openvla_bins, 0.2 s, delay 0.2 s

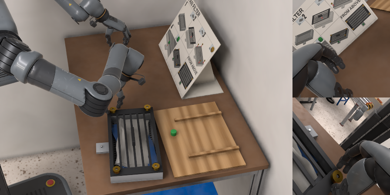R -136 40 1832, 1 74 67, -90 29 -32, 33, tips 17 22 124, 26 72 125, 6 71 124, -13 40 66. L -127 -243 2024, -1 74 67, -99 7 -9, 46, tips 17 -16 124, 26 -78 125, 6 -78 125, -15 -78 121. Base. Camera 1307, -1 -75 -66

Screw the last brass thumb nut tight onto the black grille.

128 128 128 128 128 128 87 128 128 128 128 128 128 128 128 128 128 128 128 128 128 128 128 128 128 122 128 128 128 128 128 128 128 128 128 128 128 128 128 128 128
